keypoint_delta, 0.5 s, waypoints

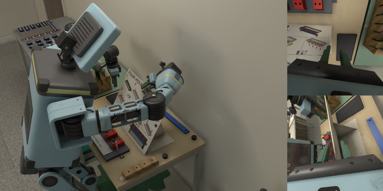R -29 1025 1442, -65 68 34, 75 50 43, 36. L -218 1097 1593, 1 100 0, -32 0 95, 30. Base. Camera 1280, -2 60 80, 100 4 0

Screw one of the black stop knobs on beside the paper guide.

R500500500527518515473482484 L500500500 B500500500
